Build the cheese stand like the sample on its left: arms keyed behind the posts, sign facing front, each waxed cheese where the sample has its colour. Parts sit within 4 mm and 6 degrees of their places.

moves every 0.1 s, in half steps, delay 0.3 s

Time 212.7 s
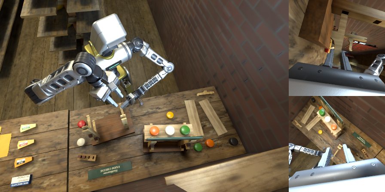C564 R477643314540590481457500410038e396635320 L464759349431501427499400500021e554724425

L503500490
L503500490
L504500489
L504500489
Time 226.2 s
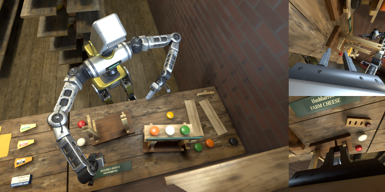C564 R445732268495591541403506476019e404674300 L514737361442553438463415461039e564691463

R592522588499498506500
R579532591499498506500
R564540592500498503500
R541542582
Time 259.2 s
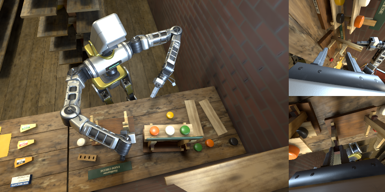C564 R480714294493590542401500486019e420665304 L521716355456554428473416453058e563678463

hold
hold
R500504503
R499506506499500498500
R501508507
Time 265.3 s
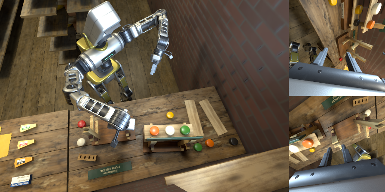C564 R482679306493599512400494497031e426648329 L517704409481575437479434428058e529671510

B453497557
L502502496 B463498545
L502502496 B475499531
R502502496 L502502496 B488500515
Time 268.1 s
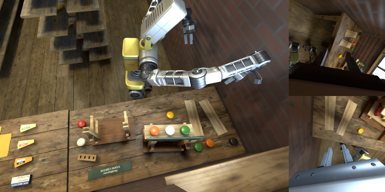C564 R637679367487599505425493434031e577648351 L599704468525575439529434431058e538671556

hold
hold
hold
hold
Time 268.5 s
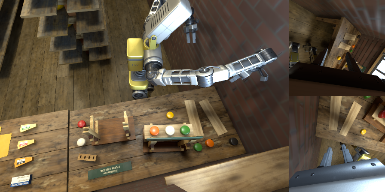C564 R641679369487599505426494433031e582648352 L602704470526575439530434431058e540671556

R498516501499500498540
R496534498498500497540
R495564494492502493540
R499594488488504491540
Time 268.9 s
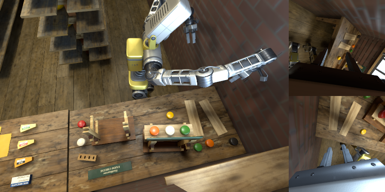C564 R641680369488599504426494433032e581649351 L602704470526575439530434432058e540671556

R502616480486508488538
R507624474485514487500
R511626466483518485500
R518624461485518484500
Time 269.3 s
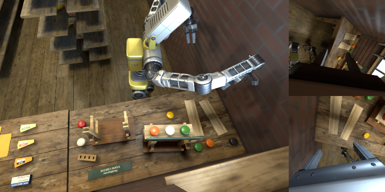C564 R641698366494600496423493436110e579653340 L602704470526575439530434432058e540671556

R522622457488520484500e504536482
R524622453489520486500e510540490
R524620453493520491500e513558490
R523620454498518494500e517572492
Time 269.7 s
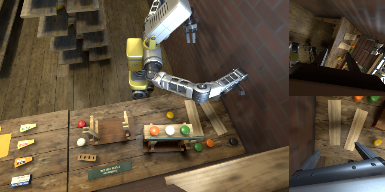C564 R644725358504599486415496448110e579661334 L602704470526575439530434432058e540671556

R522618457501516494500e518566501
R520612461499514496500
R515592470500508497500
R511570481502504499500
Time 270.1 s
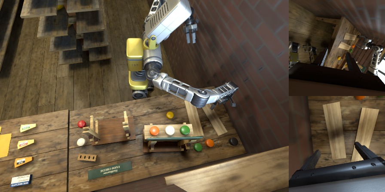C564 R649751348507598482408499460110e582674333 L602704469526575439530434431058e540671556

R506550488
R504536492
R503520498
hold
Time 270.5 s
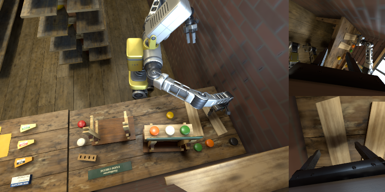C564 R652767343507598482406500465110e584684335 L602704470526575439530434431058e540671557

hold
hold
hold
R499512496
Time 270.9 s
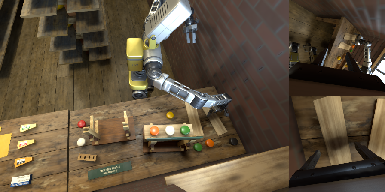C564 R652770343507598482407500464110e585686336 L602704470526575439530434432058e540671557

R501526492499500498500
R503538490
R504542492
R502536493
R502522496
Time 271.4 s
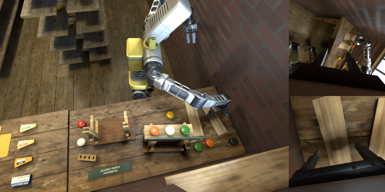C564 R652773342507598482407500464110e585688337 L602704470526575439530434432058e540671557

R502510499
hold
hold
hold
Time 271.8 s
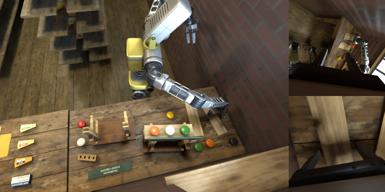C564 R653780341508598481407500464110e586692338 L602704470526575439530434431058e540671557

R499500498498500501460
R499500498498500501460
R500500500500500500460
hold
hold
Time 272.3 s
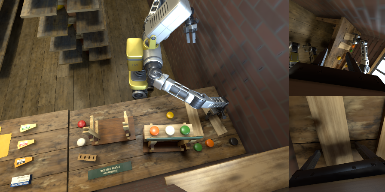C564 R653780341507598481407500464110e586692339 L602704470526575439530434432058e540671557

R500500500500500500460
R500500500500500500490
R500500500500500500490
R500500500500500500490
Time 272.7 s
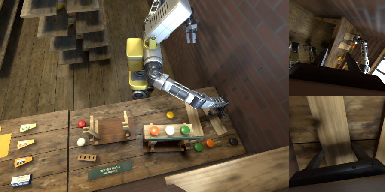C564 R653780341507598481407500464088e586692338 L602704470526575439530434432058e540671557

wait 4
R500486500
R499470498
R492456506
R484446518
R471432535500498500500
R459420552500494500500e474448467
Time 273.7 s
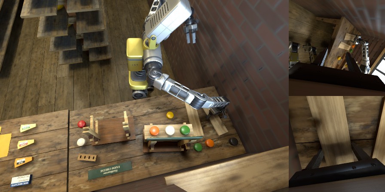C564 R652775341507598481407500464088e585688336 L602704470526575439530434431058e540671557

R450410562498492501500e474454470
R446406565498492501500e474450477
R446406567501492502500
R445406569501492502500
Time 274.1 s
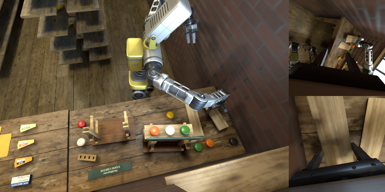C564 R644758351509598481408500461088e580678330 L602704470526575439530434431058e540671556

R445406569501492502500
R445406566500492500500
R445406566500492500500
R446404567501492502500e492448516
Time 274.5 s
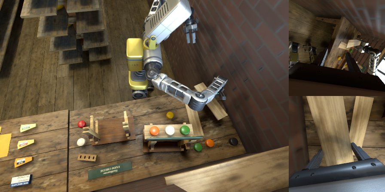C564 R633738365510598482410501456088e576668328 L602704470526575439530434431058e540671556

R446404570501492502500
R446404570500494500500
R445406569e491440535
R446406567e488436540
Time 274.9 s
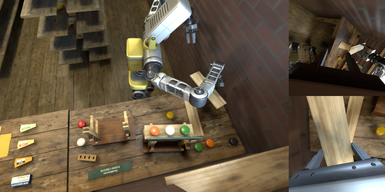C564 R621718379511598483413501451088e574658330 L602704469526575439530434431058e540671556

R449410565502500499500
R453416560
R460428549
R468444540
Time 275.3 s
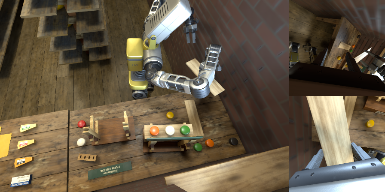C564 R610699394512598483414502449088e572645338 L602704470526575439530434431058e540671556

R478462527
R487476515
R495490507
R500496503
